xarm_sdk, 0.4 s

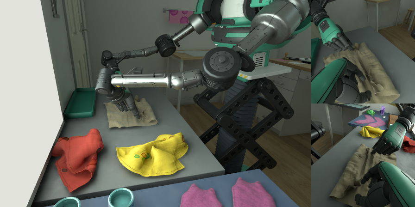R 472 -136 761, -46 0 -89, 1 100 0, 14, tips 15 27 124, 15 68 125, 6 44 74, -10 40 66, -22 39 59. L 471 45 759, -47 1 -88, 2 100 0, 14, tips 15 -26 124, 15 -67 126, 6 -43 74, -10 -40 65, -21 -39 59. Base. Camera 562 718 1089, -22 -89 -39, -97 23 2
right.set_servo_cartesian([472.1, -135.8, 760.9, -179.8, -27.6, 179.5])
right.set_gripper_position(128)
right.move_thumb(15.1, 26.5, 124.0)
right.move_index(15.5, 68.1, 124.9)
right.move_middle(6.4, 43.9, 73.7)
right.move_ring(-10.2, 40.2, 65.6)
right.move_little(-21.6, 38.8, 59.1)
left.set_servo_cartesian([471.3, 44.5, 758.7, -180.0, -28.0, 179.0])
left.set_gripper_position(121)
left.move_thumb(15.1, -26.4, 124.4)
left.move_index(15.2, -67.4, 125.7)
left.move_middle(6.1, -42.8, 73.5)
left.move_ring(-9.6, -40.4, 64.7)
left.move_little(-21.4, -38.5, 59.2)
base.move(0.0, 0.0, 0.0)

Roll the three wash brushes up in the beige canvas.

right.set_servo_cartesian([476.1, -135.2, 763.3, -179.6, -25.9, 179.4])
right.set_gripper_position(160)
right.move_thumb(15.2, 23.6, 124.0)
right.move_index(15.5, 70.1, 124.9)
right.move_middle(6.3, 43.8, 73.3)
right.move_ring(-10.2, 40.1, 65.6)
right.move_little(-21.0, 38.8, 58.4)
left.set_servo_cartesian([475.1, 45.2, 761.3, -180.2, -25.9, 179.4])
left.set_gripper_position(162)
left.move_thumb(15.1, -23.4, 124.4)
left.move_index(15.2, -70.6, 125.7)
left.move_middle(6.1, -42.9, 73.8)
left.move_ring(-9.6, -40.3, 66.2)
left.move_little(-21.0, -38.3, 58.6)
base.move(0.1, 0.1, 0.0)
